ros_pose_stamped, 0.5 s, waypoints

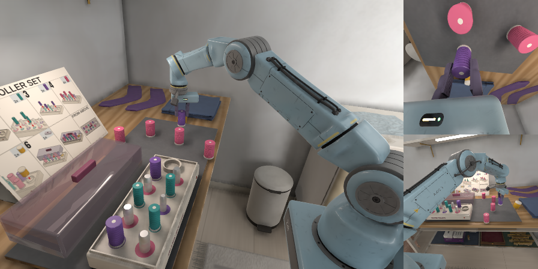R 598 -425 119, 0 0 -100, 94 34 0, 30. Base. Camera 364 413 523, 13 -86 -50, -98 -19 7
pose: {position: {x: 0.5985, y: -0.4253, z: 0.1190}, orientation: {x: -0.574, y: -0.819, z: -0.001, w: 0.001}}
gripper: {position: 0.0304}
base: {forward: 0.0000, left: 0.0000, turn_left: 0.000}

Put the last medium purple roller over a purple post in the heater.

pose: {position: {x: 0.5833, y: -0.3422, z: 0.1745}, orientation: {x: -0.666, y: -0.746, z: -0.002, w: -0.001}}
gripper: {position: 0.0000}
